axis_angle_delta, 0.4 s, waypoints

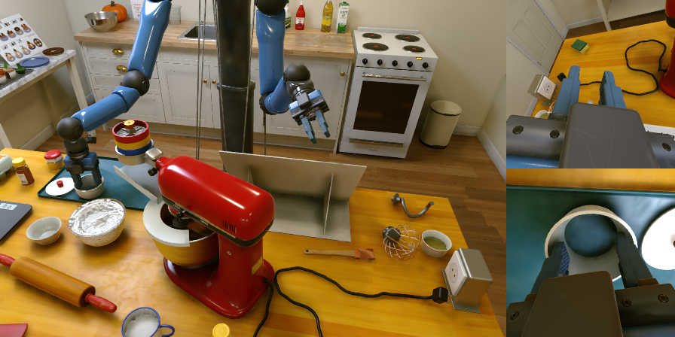R 610 -277 42, 0 0 -100, 38 -93 0, 59. L 533 493 361, 80 49 -34, 26 -80 -54, 27. Base. Camera 1335 587 837, -76 -26 -60, -33 94 1

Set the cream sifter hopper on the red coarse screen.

right position: 0.2 0.1 2.4; rotation: -0.08 0.44 -0.89 0.9; gripper: 6.2
left position: 0.0 0.0 0.0; rotation: -0.72 0.69 -0.03 0.1
base: 0.0 0.0 0.0
